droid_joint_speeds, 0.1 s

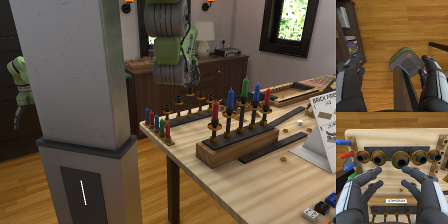R joints -4 13 50 55 105 165 151, 570 -160 225, 0 0 -100, 74 -67 0, 44, tips 18 -30 147, 18 30 146, -18 30 146, -18 -29 146. L joints 80 -43 62 92 57 -145 112, 128 464 127, 0 0 -100, 70 -71 0, 126, tips 18 74 147, 18 -74 147, -18 -74 147, -18 74 147. Torso joints 747. Base. Camera -652 -423 599, 88 27 -40, 29 -96 -2

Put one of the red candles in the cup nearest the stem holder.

[-0.13, -1.40, 0.91, 0.50, 0.04, -0.05, -0.60, 0.66, 0.000, 0.000, 0.000, 0.000, 0.000, 0.000, 0.000, 0.000, 0.000, 0.000, 0.000, 0.000, -0.01, 0.00, 0.00, 0.00, 0.00, 0.00, 0.01, 0.00, 0.000, 0.000, 0.000, 0.000, 0.000, 0.000, 0.000, 0.000, 0.000, 0.000, 0.000, 0.000, 0.000, 0.000, 0.000, 0.00]
